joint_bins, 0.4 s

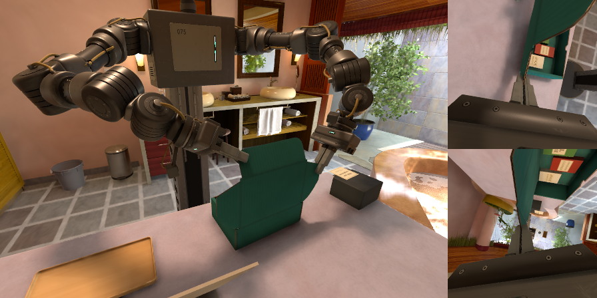R joints 61 37 -66 83 -43 12 23, 635 -104 260, 26 83 -49, -89 1 -45, 2. L joints 89 18 -124 58 -34 35 -124, 660 141 176, 0 -50 -87, -100 2 -1, 2. Torso joints 868. Base. Camera 983 -332 455, -82 43 -39, 47 88 -1

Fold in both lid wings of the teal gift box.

104 140 127 155 175 106 77 0 128 128 128 128 128 128 128 1 128 128 128 128
